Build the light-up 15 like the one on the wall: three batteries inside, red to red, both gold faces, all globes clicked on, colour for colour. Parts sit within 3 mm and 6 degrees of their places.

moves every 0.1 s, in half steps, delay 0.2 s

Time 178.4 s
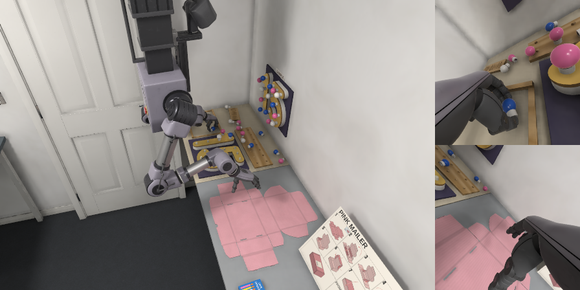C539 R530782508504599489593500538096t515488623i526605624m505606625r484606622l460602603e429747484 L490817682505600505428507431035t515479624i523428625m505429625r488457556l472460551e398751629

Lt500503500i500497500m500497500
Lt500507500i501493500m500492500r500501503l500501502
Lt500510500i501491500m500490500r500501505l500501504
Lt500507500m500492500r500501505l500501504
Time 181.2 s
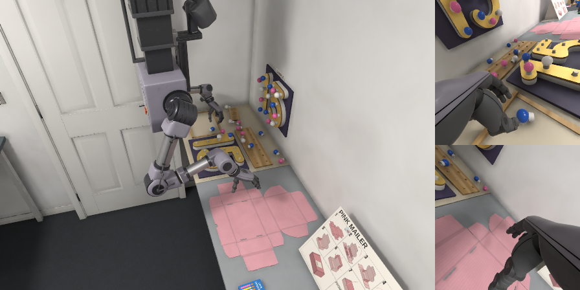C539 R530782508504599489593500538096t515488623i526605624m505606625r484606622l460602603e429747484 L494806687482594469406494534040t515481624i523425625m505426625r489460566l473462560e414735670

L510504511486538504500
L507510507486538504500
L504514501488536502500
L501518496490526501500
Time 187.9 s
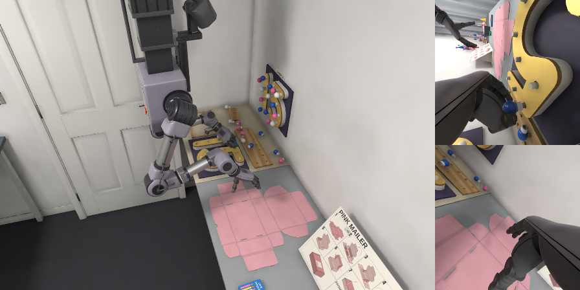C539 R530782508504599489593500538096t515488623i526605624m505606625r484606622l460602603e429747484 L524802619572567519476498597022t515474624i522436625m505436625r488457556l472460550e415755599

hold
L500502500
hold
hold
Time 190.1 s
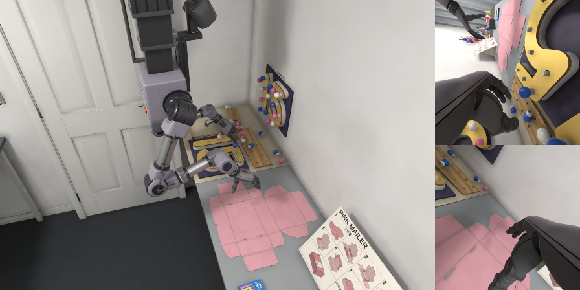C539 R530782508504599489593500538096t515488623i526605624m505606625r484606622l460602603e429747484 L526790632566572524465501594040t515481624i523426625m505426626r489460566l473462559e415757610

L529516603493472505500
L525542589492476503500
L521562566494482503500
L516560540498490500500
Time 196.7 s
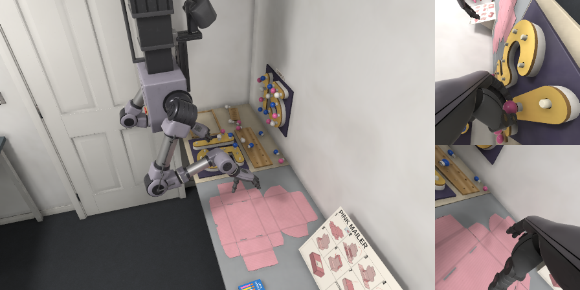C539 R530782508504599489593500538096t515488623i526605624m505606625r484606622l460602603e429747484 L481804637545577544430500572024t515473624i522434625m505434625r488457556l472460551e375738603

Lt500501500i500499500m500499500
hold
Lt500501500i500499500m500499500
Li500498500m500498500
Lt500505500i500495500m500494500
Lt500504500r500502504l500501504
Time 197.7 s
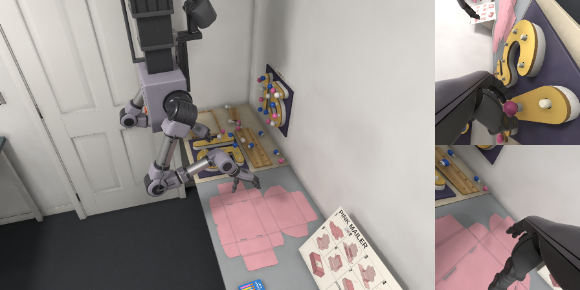C539 R530782508504599489593500538096t515488623i526605624m505606625r484606622l460602603e429747484 L481804637545577544430500572036t515479624i523428625m505427626r488458560l473461554e375738603

L525450492491500505500r500501504
L558444496481500511500l500501502
L587452502474500516500r500501501
L604470506473500520500
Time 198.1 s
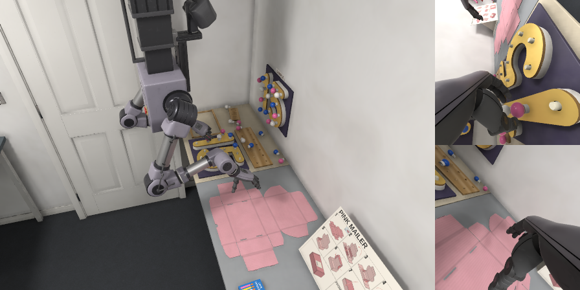C539 R530782508504599489593500538096t515488623i526605624m505606625r484606622l460602603e429747484 L483798636544579542430500572039t515481624i523426625m505426626r489459565l473462558e377739601

L610490505471500522500
L610500505473500522500
L608500507475500520500
L608498507475502520500
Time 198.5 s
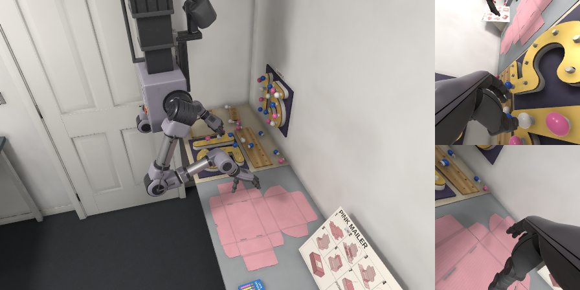C539 R530782508504599489593500538096t515488623i526605624m505606625r484606622l460602603e429747484 L505792635531592524430505571040t515481624i523426625m505426626r489460566l473463559e407755610

L610496509475502522500
L612494508477502521500
L608498507477502521500
L608504505477504521500
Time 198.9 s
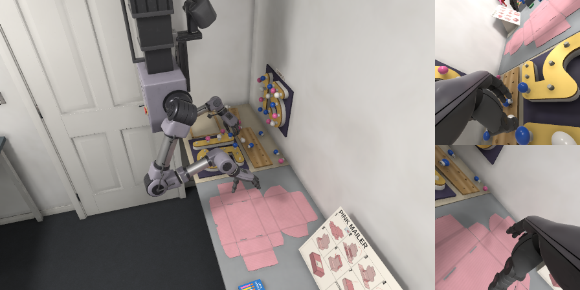C539 R530782508504599489593500538096t515488623i526605624m505606625r484606622l460602603e429747484 L524792636518598509430506571040t515481624i523426625m505426626r489460566l473463559e429758617

L602520506479504523500
L591544503483504521500
L562558497486504516500
L529554494
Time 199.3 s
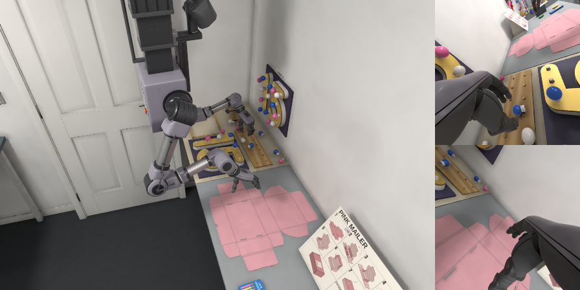C539 R530782508504599489593500538096t515488623i526605624m505606625r484606622l460602603e429747484 L546794636501600493431506572040t515481624i523426625m505426626r489460566l473463559e458752625

L507542495498500502500
L497522496
hold
hold
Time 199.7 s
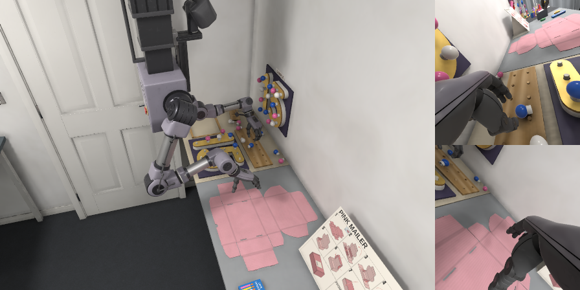C539 R530782508504599489593500538096t515488623i526605624m505606625r484606622l460602603e429747484 L554804635493599487432505573040t515481624i523426625m505426626r489460566l473463559e471746628

hold
hold
L497510496500502500500
L497524492
L494536487
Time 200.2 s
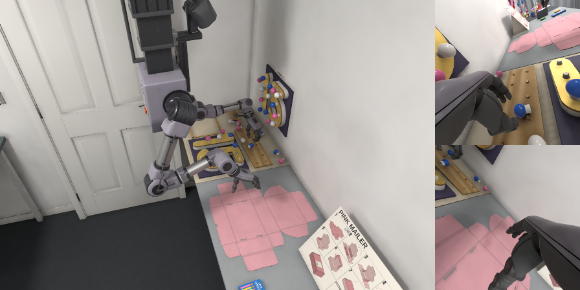C539 R530782508504599489593500538096t515488623i526605624m505606625r484606622l460602603e429747484 L554805635494599487431505573040t515481624i523426625m505426626r489460566l473463559e471746627

L494540487t500499500i500502500m500502500
L494534489t500495500i500505500m500506500
L497524494
L499512496i500505500m500506500
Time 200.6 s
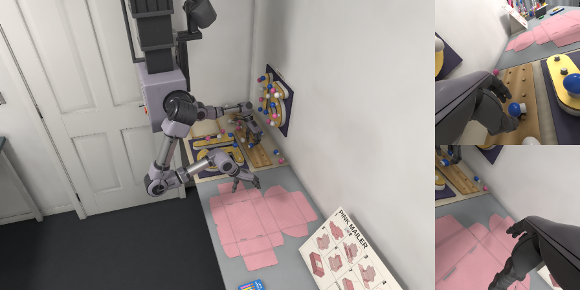C539 R530782508504599489593500538096t515488623i526605624m505606625r484606622l460602603e429747484 L553812632493599487432505573038t515480624i523427625m505427626r489460566l473463559e471746626

L500504500t500497500i500505500m500506499
Lt500497500i500505500m500506499
Lt500496500i500505500m500506500
Lt500501500i500505500m500499500
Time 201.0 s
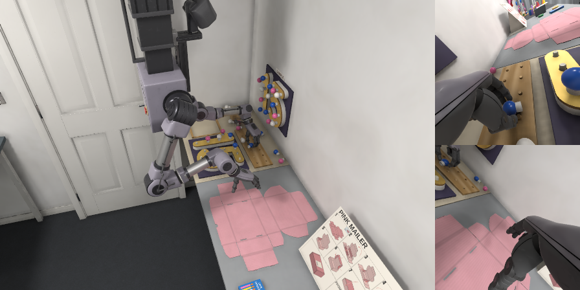C539 R530782508504599489593500538096t515488623i526605624m505606625r484606622l460602603e429747484 L552814632493599487432505573027t515476624i522433625m505434625r489460566l473463559e472746626

Lt500495499i500502499m500502499
Lt501487497i500505498m500505497r500500498l500499498
Lt501484496m500507497r500500497l500500497
L500498500498500500500i500506499m500506498
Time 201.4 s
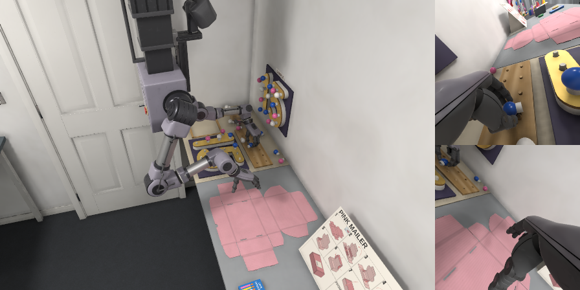C539 R530782508504599489593500538096t515488623i526605624m505606625r484606622l460602603e429747484 L552814632493599487432505573025t515476624i522436625m505435625r489460566l473463559e471746626

L500482500496496501500i499507498m500507498r500500497l500500498
L498466500494492503500r500500497l500500498
L496458501487484508500l500500498
L496460503479476511500r500500497l500500498
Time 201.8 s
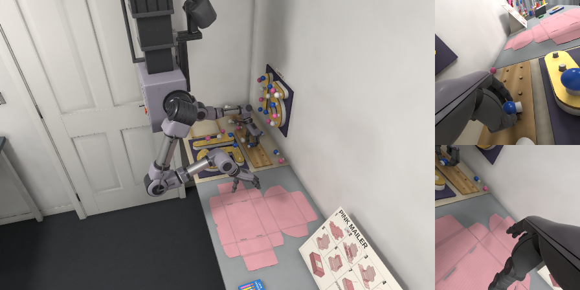C539 R530782508504599489593500538096t515488623i526605624m505606625r484606622l460602603e429747484 L552812632493599485431506572023t515474624i522436625m505436625r489460562l473462556e470747626

L494464503476472514500
L492466503474470516500r500499497l500499498
L490466501474470516500
L490468501474472516500
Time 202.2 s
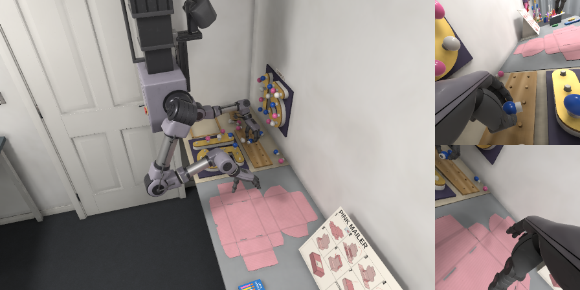C539 R530782508504599489593500538096t515488623i526605624m505606625r484606622l460602603e429747484 L551804632489595470419509558023t515474624i522436625m505436625r489460559l473462554e466748629

L488470502472472516500r500499499l500499498
L488472502472472516500
L486472502472472516500
L484474500472474516500r500499499l500499499
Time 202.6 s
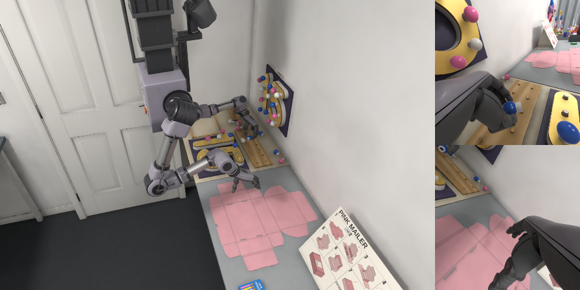C539 R530782508504599489593500538096t515488623i526605624m505606625r484606622l460602603e429747484 L549798631487587453409508541023t515474624i522436625m505436625r488459557l473461552e462749632

L484476500472474516500
L484478498472474516500
L482480499472474516500
L480480499472476518500
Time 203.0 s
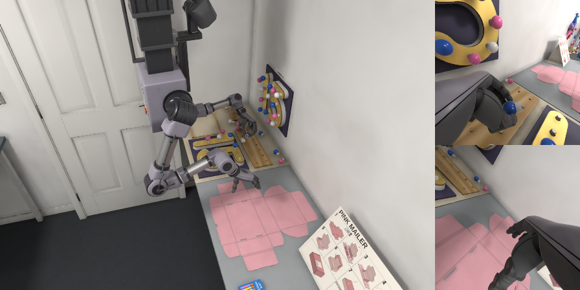C539 R530782508504599489593500538096t515488623i526605624m505606625r484606622l460602603e429747484 L546792631488575435402503522023t515474624i522436625m505436625r488458556l472460550e456751635

L478482499472478518500
L480484499472478518500
L477486497472476518500
L477486497470476518500
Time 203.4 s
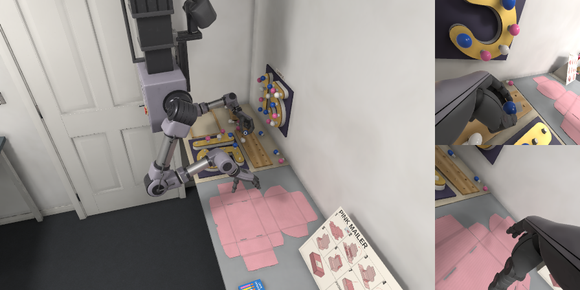C539 R530782508504599489593500538096t515488623i526605624m505606625r484606622l460602603e429747484 L542786630493557418400491503023t515474624i522436625m505436625r488457556l472460550e446753638

L475488495470478516500
L475488497470478518500
L475490495470478518500
L475490495470480518500
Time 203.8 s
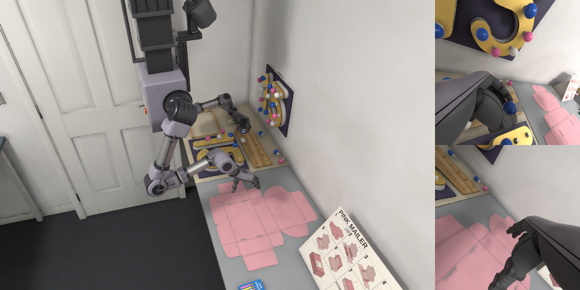C539 R530782508504599489593500538096t515488623i526605624m505606625r484606622l460602603e429747484 L538783629500541409403479491023t515474624i522436625m505436625r488457556l472460550e438753640

L473492494468480519500
L473494496468480519500
L473496494468480519500
L473496494470482518500
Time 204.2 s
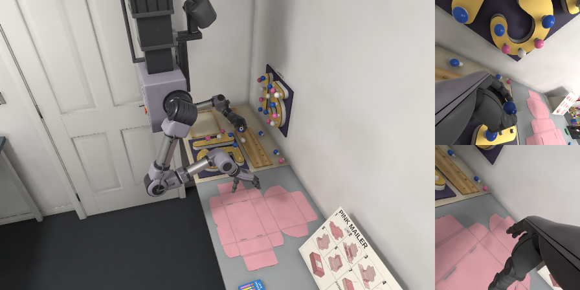C539 R530782508504599489593500538096t515488623i526605624m505606625r484606622l460602603e429747484 L532780628511519402410461482023t515474624i522436625m505436625r488457556l472460550e426753641

L473496494468482519500
L471496494468482519500
L473498494468482519500
L471498492468482519500
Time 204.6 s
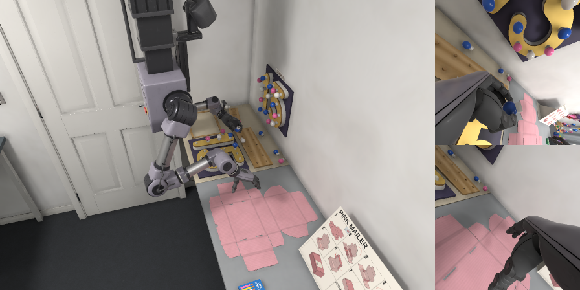C539 R530782508504599489593500538096t515488623i526605624m505606625r484606622l460602603e429747484 L527779627523500403419445481023t515474624i522436625m505436625r488457556l472460550e417752641

L473498492468482517500
L471500492466484517500
L471500492466484519500
L473500492468484519500
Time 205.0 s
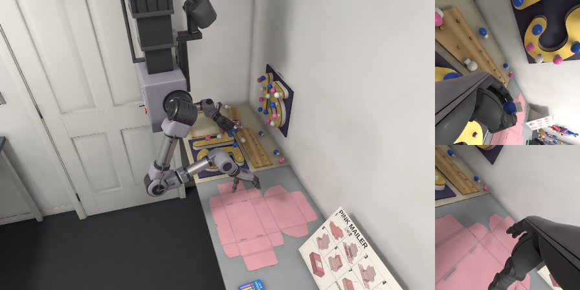C539 R530782508504599489593500538096t515488623i526605624m505606625r484606622l460602603e429747484 L522777625537482409429431485023t515474624i522436625m505436625r488457556l472460550e408751640

L472500490466484519500
L472502490466484519500
L472500490466486517500
L472500490466486517500
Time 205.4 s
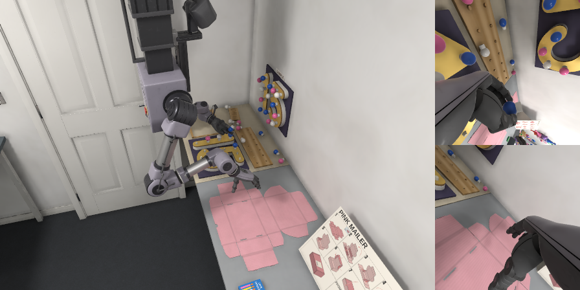C539 R530782508504599489593500538096t515488623i526605624m505606625r484606622l460602603e429747484 L516777624550467420441420496023t515474624i522436625m505436625r488457556l472460550e399749639

L470502490466486517500
L472502490466486517500
L472502490466486517500
L472502490464486517500
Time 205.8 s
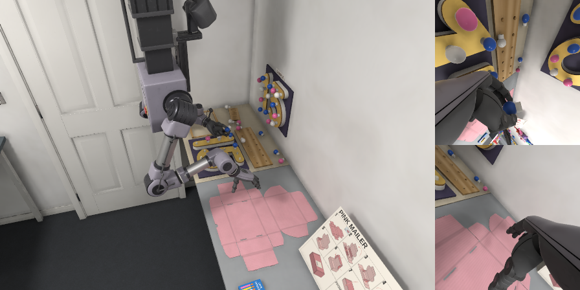C539 R530782508504599489593500538096t515488623i526605624m505606625r484606622l460602603e429747484 L511777623563457435451413510023t515474624i522436625m505436625r488457556l472460550e392746636

L472502490464488517500
L472502490466488517500
L472502490466488517500
L472504488464488517500
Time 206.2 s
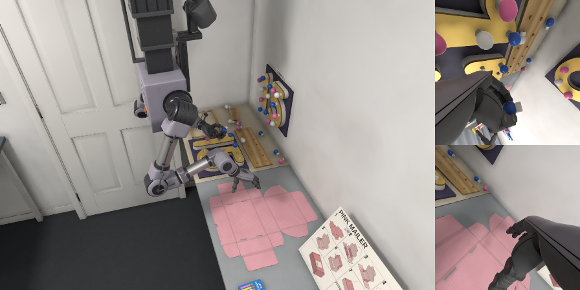C539 R530782508504599489593500538096t515488623i526605624m505606625r484606622l460602603e429747484 L506777621574452453460412528023t515474624i522436625m505436625r488457556l472460550e385743634

L474504489464488515500
L474502489464488515500
L472504490466488515500
L472504490466490515500
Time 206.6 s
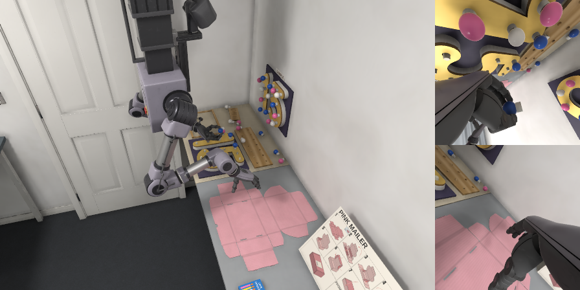C539 R530782508504599489593500538096t515488623i526605624m505606625r484606622l460602603e429747484 L501778620583452473468418546023t515474624i522436625m505436625r488457556l472460550e379740631

L474504488464490515500
L474504489464490515500
L474506489464488515500
L474506489464488515500
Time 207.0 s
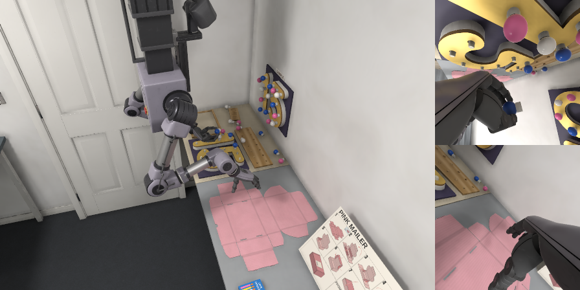C539 R530782508504599489593500538096t515488623i526605624m505606625r484606622l460602603e429747484 L496778619589456489472426561023t515474624i522436625m505436625r488457556l472460550e375737629

L474506489464490515500t502486497
L474508489463490513500
L475508491463490513500
L477510491465490513500
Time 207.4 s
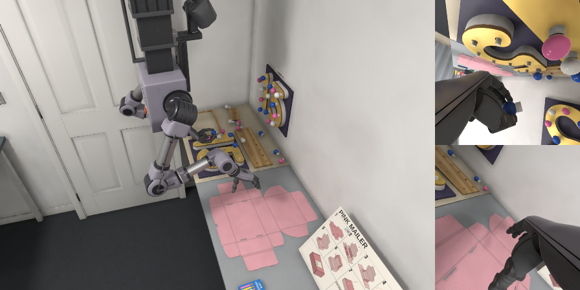C539 R530782508504599489593500538096t515488623i526605624m505606625r484606622l460602603e429747484 L491780617594467507474441577023t515474624i522436625m505436625r488457556l472460550e371734625

L487506494479494507500
hold
L500500500
hold
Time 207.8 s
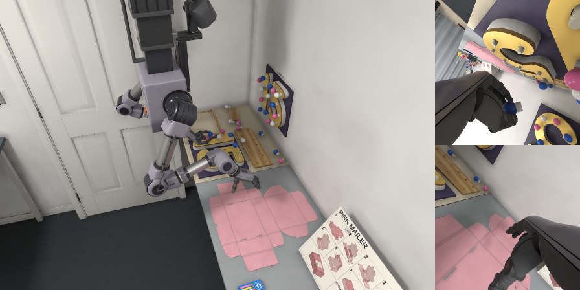C539 R530782508504599489593500538096t515488623i526605624m505606625r484606622l460602603e429747484 L486782616595478520472458586023t515474624i522436625m505436625r488457556l472460550e368731623

hold
L492504497485496506500
L483510492469492512500
L477514491462490514500
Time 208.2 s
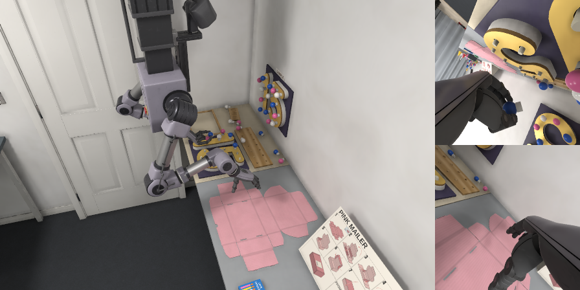C539 R530782508504599489593500538096t515488623i526605624m505606625r484606622l460602603e429747484 L486782616595478520472458587023t515474624i522436625m505436625r488457556l472460550e367731623

L477516491463490513500
L479518493463488513500
L483518492461488512500
L485520494461490512500
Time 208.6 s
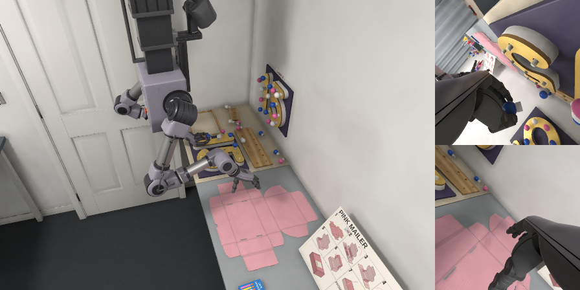C539 R530782508504599489593500538096t515488623i526605624m505606625r484606622l460602603e429747484 L482786615595494530469479593023t515474624i522436625m505436625r488457556l472460550e365729620

L485522496461490512500
L485524496463490511500
L487526496461490512500
L492528497463490511500
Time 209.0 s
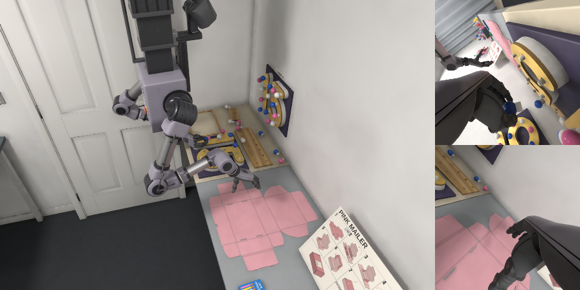C539 R530782508504599489593500538096t515488623i526605624m505606625r484606622l460602603e429747484 L478791614592512537462501593023t515474624i522436625m505436625r488457556l472460550e364728618

L496528499463490511500
L498526498471492508500
L498522498480494505500
L498518500490496503500
